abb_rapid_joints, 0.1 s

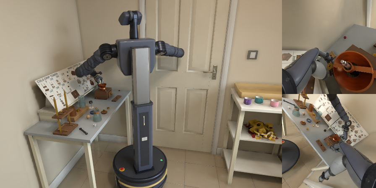R joints 61 60 -71 133 82 -58 -11, 360 -110 1047, 0 0 -100, 18 98 0, 96, tips 15 -12 123, 21 106 124, 4 106 125, -13 107 122, -28 104 102. L joints 40 44 -52 75 74 -47 -25, 592 261 866, -2 -1 -100, -76 65 1, 19, tips 7 -28 124, 31 -58 126, 12 -66 125, -10 -42 62, -21 -41 56. Torso joints 806. Base. Camera -1477 403 1541, 89 -26 -36, -29 -96 -3
T_ROB_R: MoveAbsJ [60.6,59.7,-71.1,132.9,81.6,-58.3,-11.4], vmax, fine, tool0;
T_ROB_R: g_MoveTo 96.0;
T_ROB_R: Set_thumb [14.9,-12.0,123.1];
T_ROB_R: Set_index [21.1,105.7,124.2];
T_ROB_R: Set_middle [4.0,106.3,125.3];
T_ROB_R: Set_ring [-12.5,106.7,121.6];
T_ROB_R: Set_little [-28.1,104.4,102.2];
T_ROB_L: MoveAbsJ [39.9,43.9,-52.1,75.5,73.6,-46.8,-24.9], vmax, fine, tool0;
T_ROB_L: g_MoveTo 18.9;
T_ROB_L: Set_thumb [7.3,-27.9,124.0];
T_ROB_L: Set_index [30.5,-57.7,126.0];
T_ROB_L: Set_middle [11.7,-66.0,124.9];
T_ROB_L: Set_ring [-10.1,-42.0,61.7];
T_ROB_L: Set_little [-21.4,-40.8,55.8];
Set_torso [805.9];
Set_base [0.0,0.0,0.0];

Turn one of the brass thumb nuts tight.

T_ROB_R: Set_index [21.1,105.6,124.3];
T_ROB_L: g_MoveTo 24.3;
T_ROB_L: Set_thumb [13.3,-24.9,124.0];
T_ROB_L: Set_index [28.5,-62.7,126.0];
T_ROB_L: Set_middle [5.7,-67.0,124.9];
T_ROB_L: Set_ring [-10.2,-42.0,61.8];
T_ROB_L: Set_little [-21.0,-40.8,55.8];
